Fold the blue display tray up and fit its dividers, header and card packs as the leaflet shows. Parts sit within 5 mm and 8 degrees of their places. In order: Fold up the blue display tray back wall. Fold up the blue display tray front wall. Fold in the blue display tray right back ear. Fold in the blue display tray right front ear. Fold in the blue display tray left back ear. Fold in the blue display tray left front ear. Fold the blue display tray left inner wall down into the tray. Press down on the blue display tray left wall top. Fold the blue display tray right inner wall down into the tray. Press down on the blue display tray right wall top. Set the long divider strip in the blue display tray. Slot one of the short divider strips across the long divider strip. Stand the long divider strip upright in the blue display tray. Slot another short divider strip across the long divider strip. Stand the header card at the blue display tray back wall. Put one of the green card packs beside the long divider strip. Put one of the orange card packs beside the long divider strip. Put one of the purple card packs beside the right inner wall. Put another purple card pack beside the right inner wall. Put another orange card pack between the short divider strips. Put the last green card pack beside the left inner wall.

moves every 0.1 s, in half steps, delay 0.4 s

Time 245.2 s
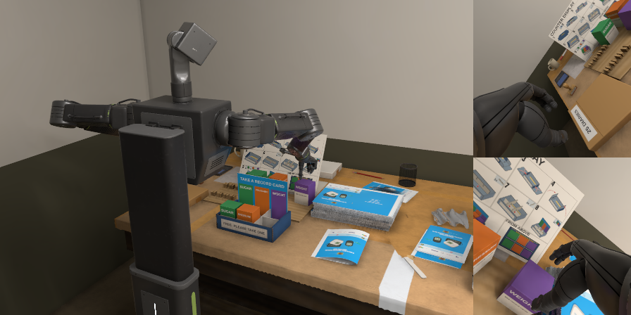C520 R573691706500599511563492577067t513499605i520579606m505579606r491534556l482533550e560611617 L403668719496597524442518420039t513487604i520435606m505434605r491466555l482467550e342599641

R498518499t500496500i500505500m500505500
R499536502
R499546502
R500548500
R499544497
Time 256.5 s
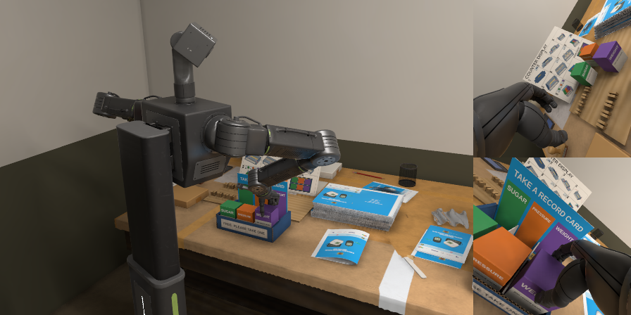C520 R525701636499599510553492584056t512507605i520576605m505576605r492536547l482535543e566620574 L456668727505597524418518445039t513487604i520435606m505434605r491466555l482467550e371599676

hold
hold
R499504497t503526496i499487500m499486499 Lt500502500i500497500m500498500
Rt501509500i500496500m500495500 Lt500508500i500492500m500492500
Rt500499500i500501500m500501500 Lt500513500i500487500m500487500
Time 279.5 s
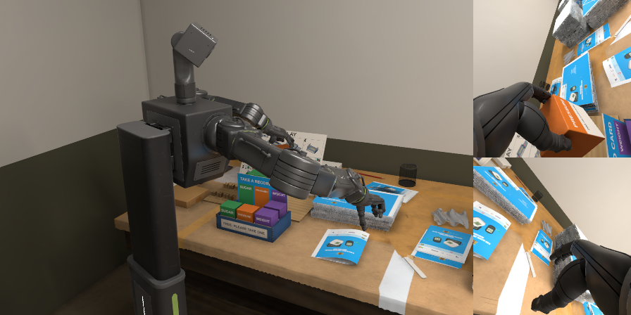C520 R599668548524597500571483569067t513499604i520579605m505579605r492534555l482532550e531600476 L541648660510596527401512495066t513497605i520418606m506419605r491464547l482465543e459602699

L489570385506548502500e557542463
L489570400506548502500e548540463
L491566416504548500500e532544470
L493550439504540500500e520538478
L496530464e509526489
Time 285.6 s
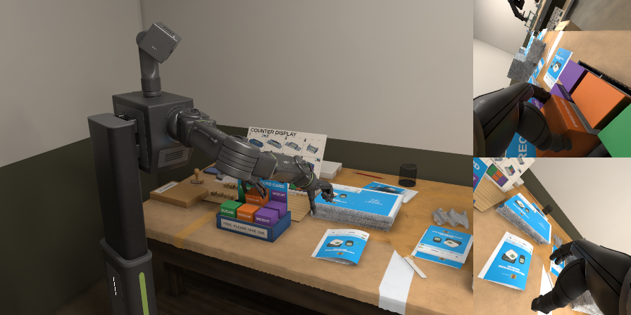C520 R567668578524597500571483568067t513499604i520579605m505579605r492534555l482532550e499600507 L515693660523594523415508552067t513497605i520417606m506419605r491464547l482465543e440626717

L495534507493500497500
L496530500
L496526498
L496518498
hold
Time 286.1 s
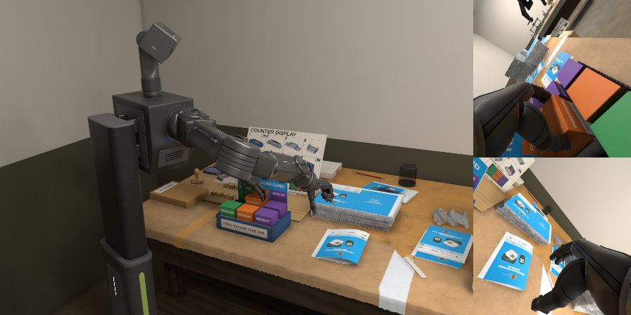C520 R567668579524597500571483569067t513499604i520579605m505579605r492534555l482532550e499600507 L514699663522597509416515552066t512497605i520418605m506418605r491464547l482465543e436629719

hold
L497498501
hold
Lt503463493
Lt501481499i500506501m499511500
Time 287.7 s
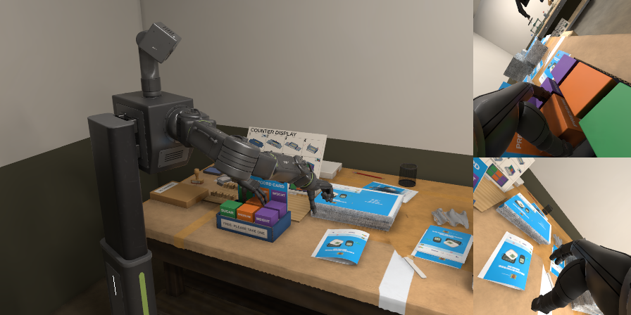C520 R567668578524597500571483569067t513499604i520579605m505579605r492534555l482532550e499600507 L514703663523597509416515552080t512506604i520412605m506411606r491465549l481466545e435632718

L498424499l500500501
L498406499t501499500m500501500r500500502
L495392507501500503500i500501500m500502500l500500501
L492380520503498508500i500502501m500503500r500500501e509392530
L491378542504498512500i500503501m500504500
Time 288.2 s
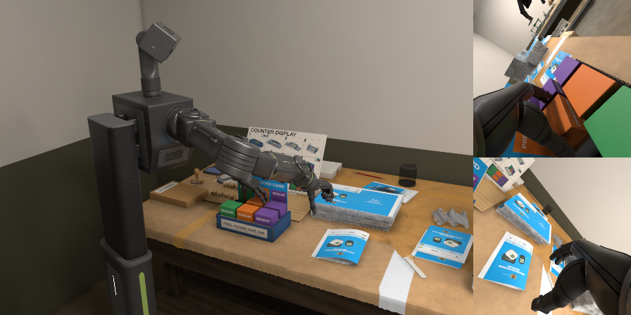C520 R567668578524597500571483569067t513499604i520579605m505579605r492534555l482532550e499600507 L515698663523597509416515552080t512507604i520409604m505410605r492466554l482466548e436628719

L491390568504498517500i500503501m500504500l501500501
L497418596506496518500i500504501
L503454618504496517500i500503501
L510488632505496515500l500501500
L515514636504496512500
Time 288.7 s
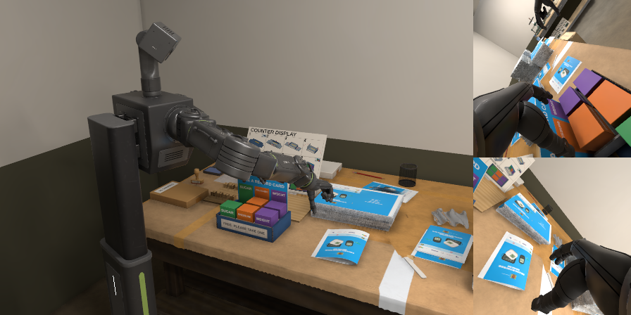C520 R567668578524597500571483569067t513499604i520579605m505579605r492534555l482532550e499600507 L514676668518598511415510551079t513506604i520413605m505415605r492466555l482467549e436608725

L518530635504498510500
L518542635504498510500
L518546633505498509500
L517552632503496508500
L515552632503498508500
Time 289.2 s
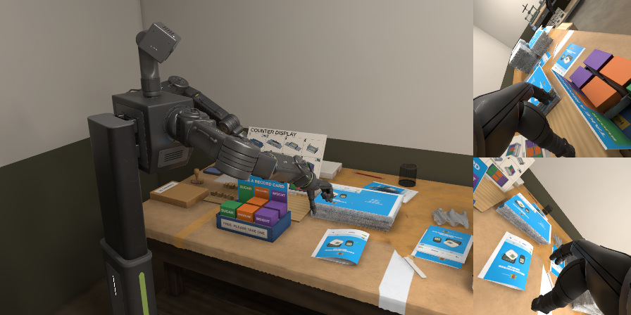C520 R567668578524597500571483569067t513499604i520579605m505579605r492534555l482532550e499600507 L515673693508599514413500550077t513506604i520415606m505416605r492466555l482467550e433594727

L510556632505498509500
L509556629504498510500
L509558629505496513500
L506548606504496510500
L500532567503498508500
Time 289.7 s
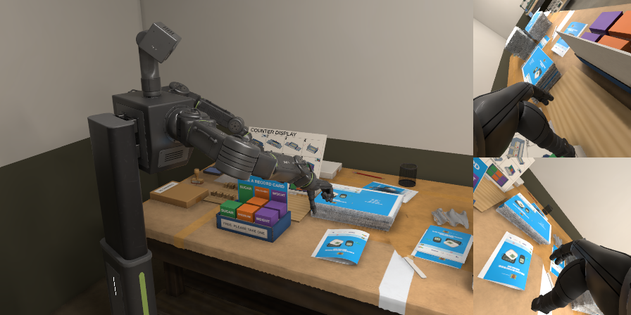C520 R567668578524597500571483569067t513499604i520579605m505579605r492534555l482532550e499600507 L519683719501599516413493548077t513506604i520415606m505416605r492466555l482467550e433605727

hold
hold
hold
hold
L497518501503500499500t500503499i500497499m500497500
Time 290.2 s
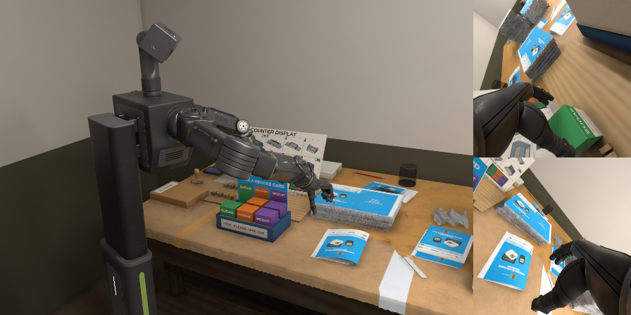C520 R568668578524597500571483569067t513499604i520579605m505579605r492534555l482532550e499600507 L521692738494598518413486547077t513506604i520415606m505416605r492466555l482467550e439616722

L496536505503498499500t500504499i500496499m500495500
L496546505m500496500
L495546502
L496542500
L496538500
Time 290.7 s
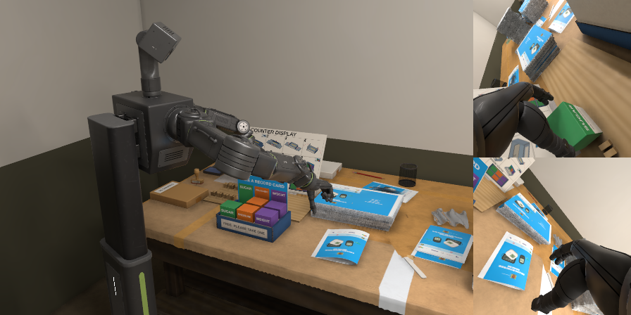C520 R567668578524597500571483569067t513499604i520579605m505579605r492534555l482532550e499600507 L520694739494598519413486547080t513508604i520413605m505413605r492466555l482467550e439618721

L498526499
L496514500
hold
hold
hold
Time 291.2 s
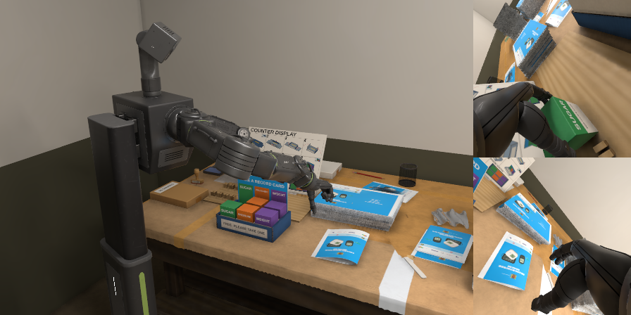C520 R567668578524597500571483569067t513499604i520579605m505579605r492534555l482532550e499600507 L520703739494598519412486546080t513510603i520412605m505411605r492466555l482467550e442624717

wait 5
Lt500491501i500505501m500505500
hold
Lt500492501i500505501
Lt499499500i500504500m500505500
Li500504500m500505500
Li500501500m500505500
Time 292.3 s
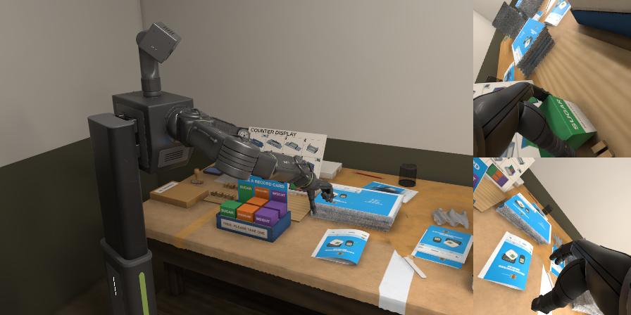C520 R567668578524597500571483569067t513499604i520579605m505579605r492534555l482532550e499600507 L520703739494598520412486546078t513505604i519415605m505414605r492466555l482467550e442625717

Lt500498501i500499500m501500500
Lt500484502i500505501m500505500r500500499
Lt501470500i500512501m500511499r500500497l501500498
Lt502462496i499518500m499517498
Lt502465496i499518501m499518498
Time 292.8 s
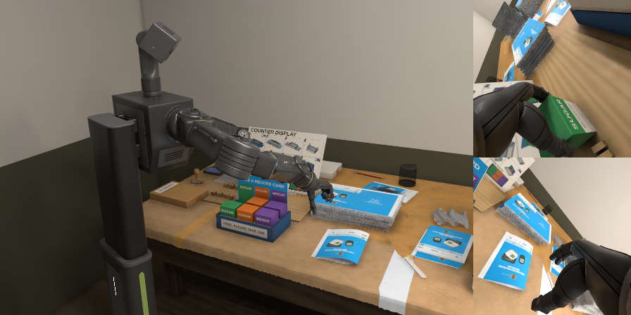C520 R567668578524597500571483569067t513499604i520579605m505579605r492534555l482532550e499600507 L520703739494598519412486546072t513504604i519419606m505420605r492466555l482467550e442625717

Li499519501r500500498l501500498
L498484499m500519498r500500498e498484506
L496462498t501467497r500500498l500500498e492466520
L496434498e485446531
L496408498r500500498l500500498
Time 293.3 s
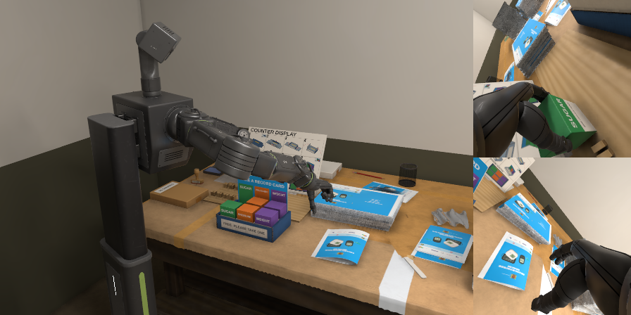C520 R567668578524597500571483569067t513499604i520579605m505579605r492534555l482532550e499600507 L520703739494598519412486546067t513499605i519419605m505419605r492466552l482467548e442625717

L483390493501500498500
L462380487503500499500
L435382475503502497500r500499498l500499499
Re504500500 L410392461503502497500e399396551
L395406446503502497500
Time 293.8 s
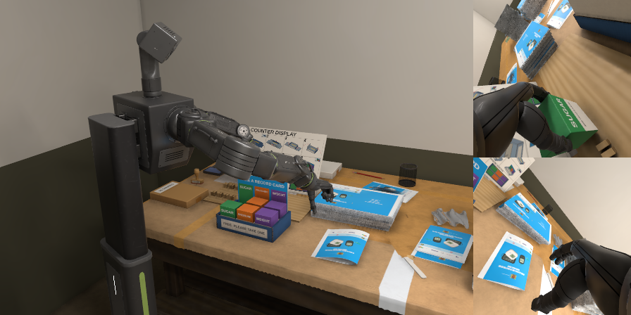C520 R567668578524597500571483569067t513499604i520579605m505579605r492534555l482532550e499600507 L520694739494598520412486546067t513499605i520419606m506419605r492466550l482467545e438615723

L388420432503502497500
L389434417503502499500
L392446405503502499500e401460513
L401458394503502499500
L409468385503502499500
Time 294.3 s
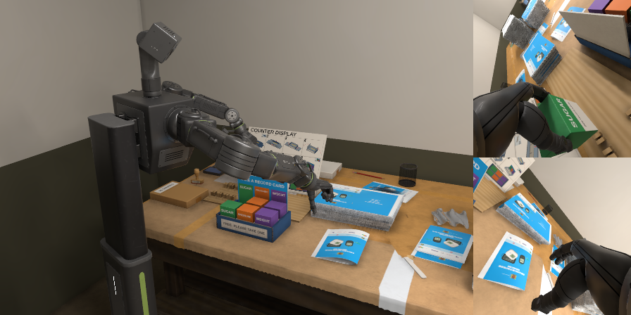C520 R567668578524597500571483569067t513499604i520579605m505579605r492534555l482532550e499600507 L507673733497597523412486546067t513499605i520419606m506419605r492465548l482466544e418595733

L419478376503502497500
L428488366503502497500
L438496362503502497500
L450504358503502497500
L466512356505502498500
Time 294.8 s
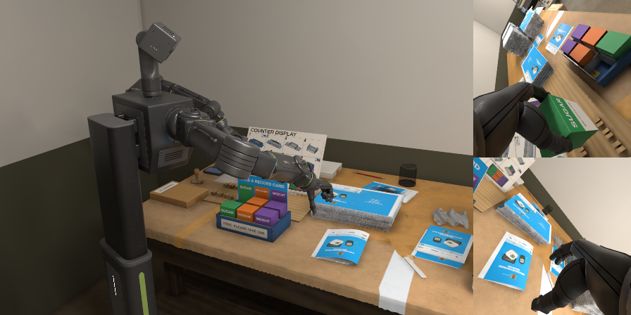C520 R567668578524597500571483569067t513499604i520579605m505579605r492534555l482532550e499600507 L487663714498597526413486547067t513499605i520419606m506419605r492465548l482466544e402589735

L484520355505502498500e613536488
L515528365506502496500e642540476
L551536383504504495500e657542461
L582546413507504494500
L605554446508504492500
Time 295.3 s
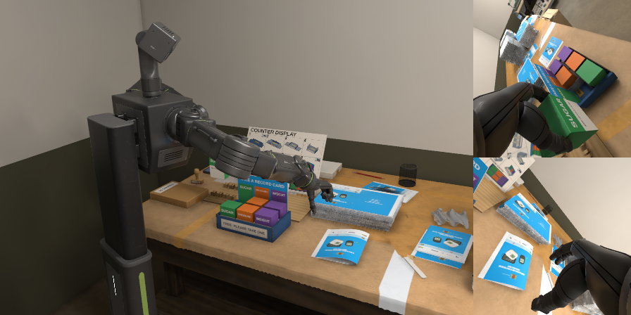C520 R567668578524597499571483569067t513499604i520579605m505579605r492534555l482532550e499600507 L477664686500596530413486547067t513499605i520419606m506419605r492465548l482466544e410594734

L595548474
L564532492504502495500
hold
hold
hold
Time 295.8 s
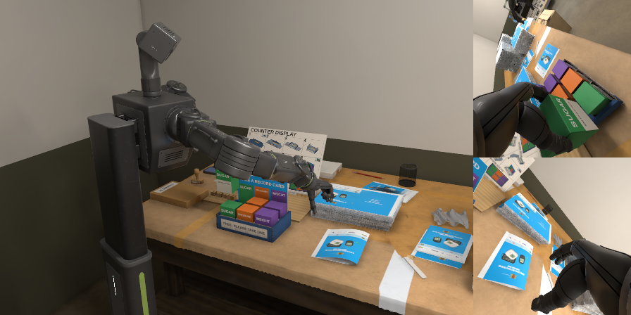C520 R568668578524597500571483568067t513499604i520579605m505579605r492534555l482532550e499600507 L490673667503594534414485548067t513499605i520419606m506419605r492465548l482466544e437602726

hold
hold
L497498501501500498500
L497496501504502495500
L495496502508504490500
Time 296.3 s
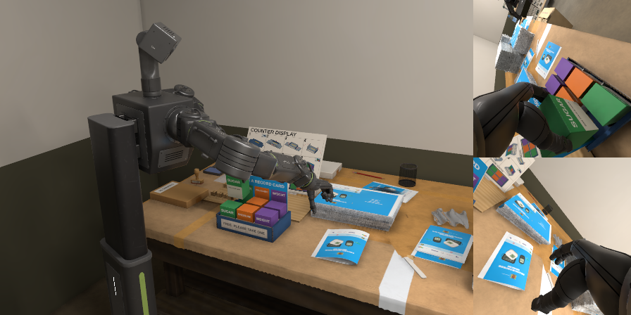C520 R567668578524597500571483568067t513499604i520579605m505579605r492534555l482532550e499600507 L496676667504594535414486548067t513499605i520419606m506419605r492465548l482466544e439604724

L496510505510504487500
L499538508
L502560512e500538496
L502570510
L501564507
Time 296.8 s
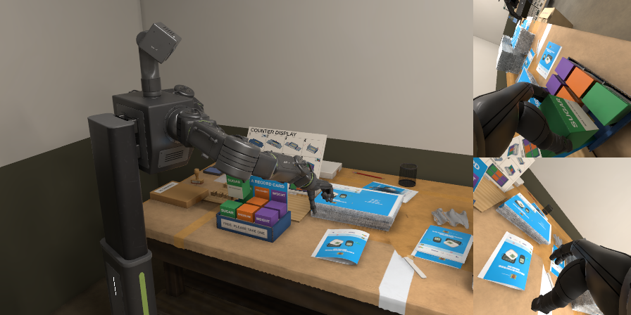C520 R567668578524597500571483569067t513499604i520579605m505579605r492534555l482532550e499600507 L496676667508593537414487549067t513499605i520419606m506419605r492465548l482466544e439605724

L498550504
L497536501
L496528500
L498522504497500501500
L503516508489500506500
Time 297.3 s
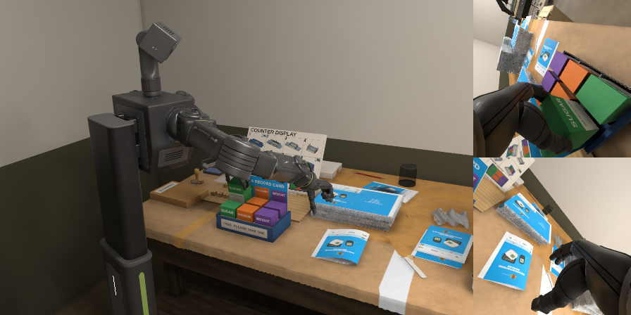C520 R567668578524597500571483569067t513499604i520579605m505579605r492534555l482532550e499600507 L497687669511591539414489550067t513499605i520419606m506419605r492465548l482466544e439613723

L504510510486500507500
hold
hold
hold
hold
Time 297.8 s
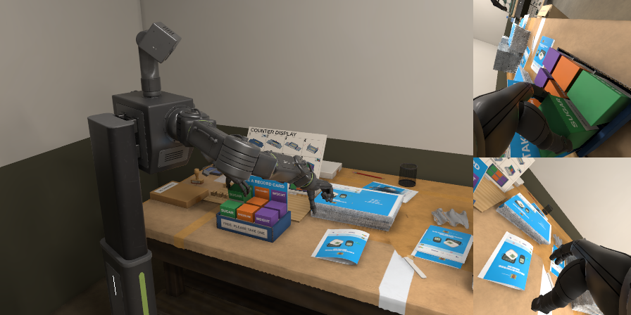C520 R567668578524597500571483569067t513499604i520579605m505579605r492534555l482532550e499600507 L497693670509593537414489550067t513499605i520419606m506419605r492465548l482466544e438615723

L499504508490502504500
L500512515479502509500
L497524518476502505500
L493532517478500500500
L492536510
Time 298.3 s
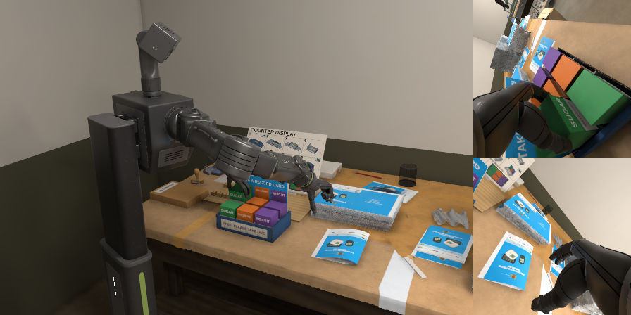C520 R567668578524597500571483569067t513499604i520579605m505579605r492534555l482532550e499600507 L498694670507594533414489550067t513499605i520419606m506419605r492465548l482466544e437615723

L493534506
L496530500
L498524499
L496516498
L497514501500500500500t501468497m499517499r500499499l500499499
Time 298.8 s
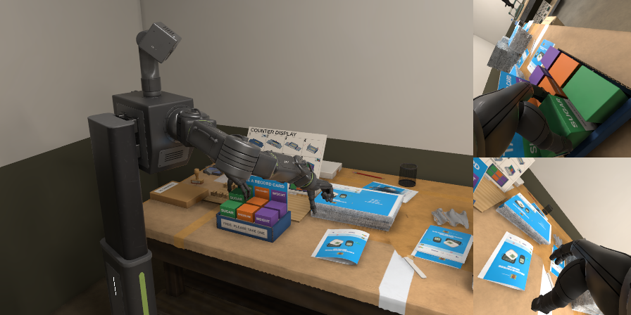C520 R567668579524597500571483569067t513499604i520579605m505579605r492534555l482532550e499600507 L498700673505598520415494552067t513499605i520419606m506419605r492465548l482466544e433618725

L497512501
Le510498496
hold
hold
hold
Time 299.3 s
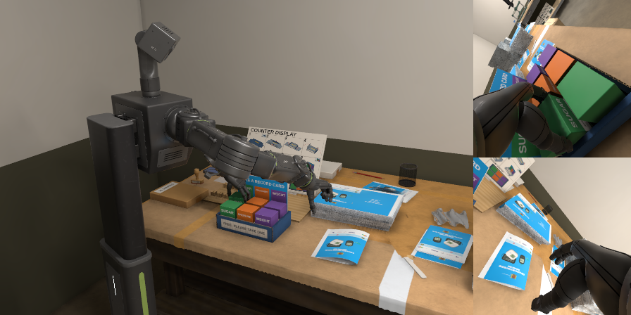C520 R567668578524597500571482569067t513499604i520579605m505579605r492534555l482532550e500600507 L497703672508598519415497552067t513499605i519419606m504420605r492465547l482466543e431621725

hold
L499504502t499477499i501514501m501513499r499499500l500499500
L499500502t498485500i501510501m501509500
Lt498489500i501507501m501507500
Lt499492501i500505501m500505500
Lt500494501i500504501m500503500
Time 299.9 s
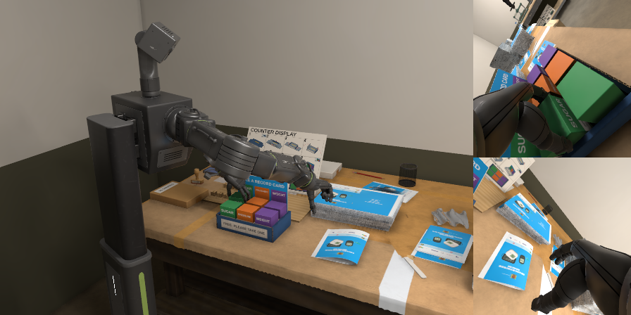C520 R567668578524597500571482569067t513499604i520579605m505579605r492534555l482532550e500600507 L497703672509598519415498552067t513499605i519419606m504420605r492464547l482465543e431621725

Lt500495501i500503500m500502500r500500501l501501501
Lt501496500i500502500r500501502
Lt501497500i500501500m500501500r500501503l501501502
Ll500501502
Lr500501502l500501503
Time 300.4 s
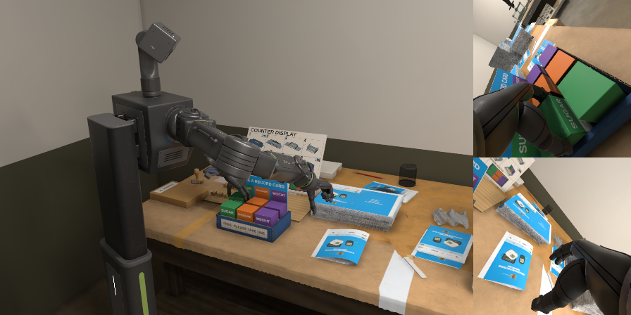C520 R567668578524597500571483568067t513499604i520579605m505579605r492534555l482532550e499600507 L498702673508598519415496552069t512502604i520419606m505420605r491464547l481464543e432620725

Lt500498501r500501502
Lm500501500r500501502
Li499501500r500500502l501500501
Lt500493501i499504501m500503500
Lt500484501i499508501m500507500r500499500
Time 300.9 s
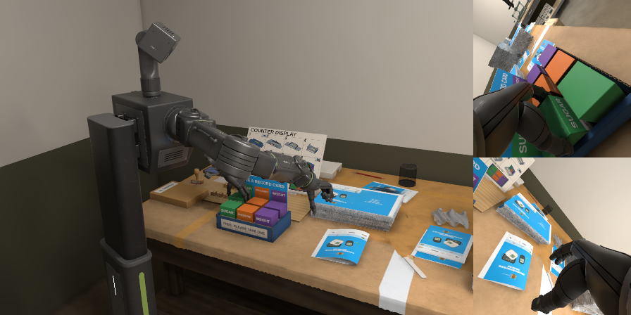C520 R567668578524597500571483569067t513499604i520579605m505579605r492534555l482532550e499600507 L498702673507598519415496552070t513502604i520418605m505419605r491466551l482466546e432620725

L498502499504500502500t501475500i499512502m500511500r500500498l500500498
L498502499506500500500t501474499i499513501m500513499
L496502498507500499500t500475499i499514501r500500498
L496502498510498498500r500500498l500499498
Lr500499498
L498502499507498499500r500499498l500499498
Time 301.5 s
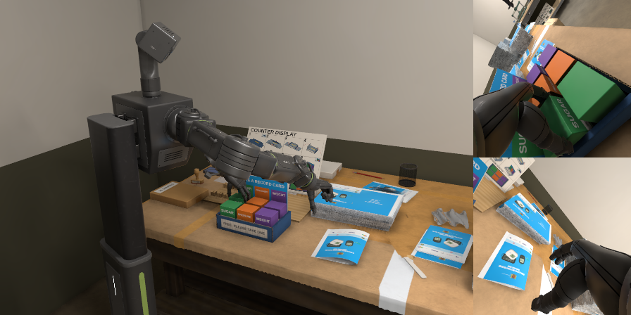C520 R567668578524597500571483569067t513499604i520579605m505579605r492534555l482532550e499600507 L498702673507598520415496552068t513500605i519419606m505420605r491465551l482466546e432620725

hold
hold
Lr500499499
hold
Lt500472498i499515501m500514499
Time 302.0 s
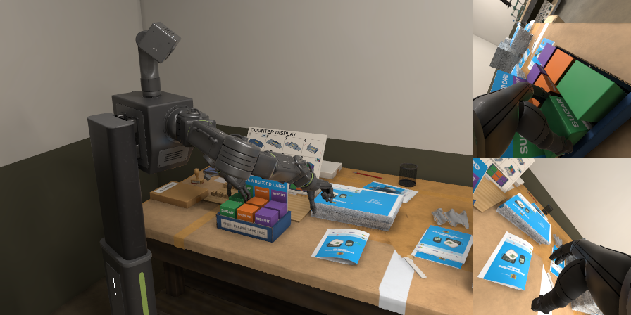C520 R567668578524597500571483569067t513499604i520579605m505579605r492534555l482532550e499600507 L498702672510597524414496552067t513500605i519420606m505420605r492465548l482465544e432622724

L498496499t500470498i499516501m500515499r500500499
L496490498504502502500i499517501m500516499
L498486499
L496484498504502500500t501469498
L496484498504502500500t501469497
L496486498507500499500
L498488499507500499500
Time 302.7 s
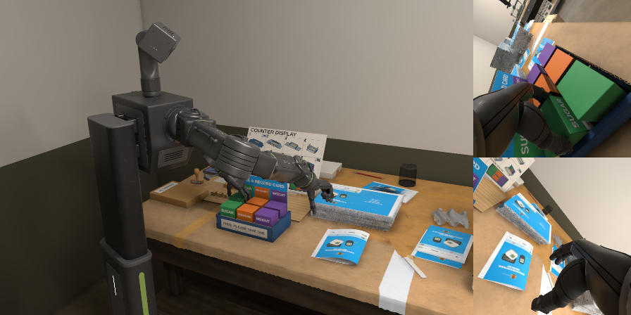C520 R567668578524597500571483569067t513499604i520579605m505579605r492534555l482532550e499600507 L498702672509596525415495552067t513500605i519420606m505420606r492464547l482465543e432621724

L499492497508500497500
hold
L498496499
hold
hold
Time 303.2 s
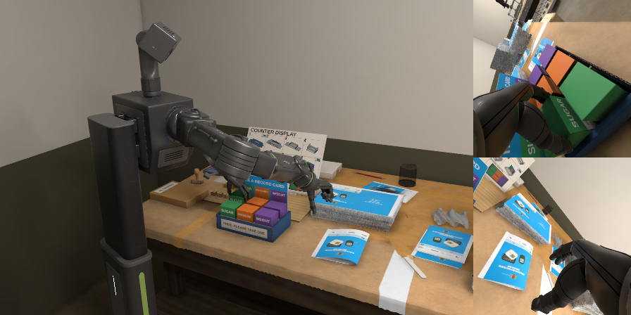C520 R567668578524597500571483568067t513499604i520579605m505579605r492534555l482532550e499600507 L498700672510595529415493552067t513499605i519420606m505420606r492464547l482465543e433620724

hold
L496504500499500497500
L495510502498500495500
L495516502
L495518502
L496512500499500497500
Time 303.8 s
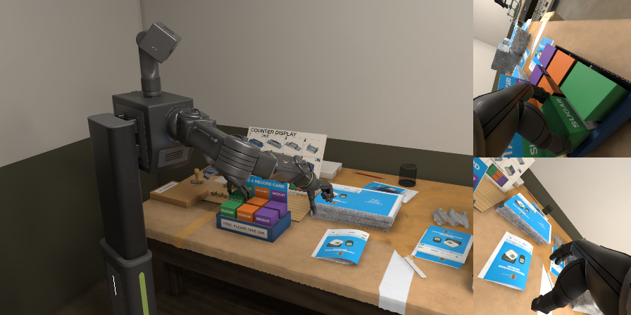C520 R567668578524597500571483569067t513499604i520579605m505579605r492534555l482532550e499600507 L498699672511595530415493552067t513499605i519420606m505420606r492464547l482465543e433620724

hold
hold
hold
L498502499t500477499i500513501m501512499
Lt500492501i500504501m500504500
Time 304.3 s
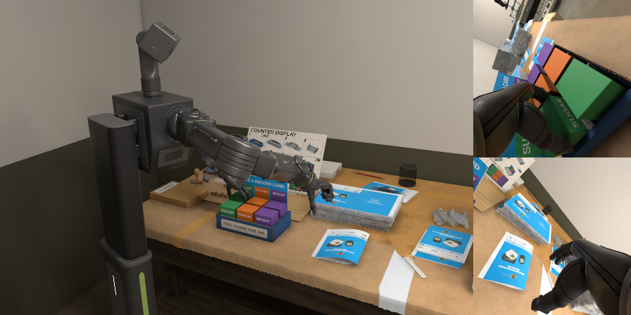C520 R567668578524597500571483569067t513499604i520579605m505579605r492534555l482532550e499600507 L498702673513595529415496552067t513499605i519420606m505420606r492464547l482465543e431623724

Lt500501500i500499500m500499500
Lt500501500i500499500m500498500
Lt500501500i500498500m500498500
Lt500501500i500498500m500497500
Lt500501500i500498500m500497500
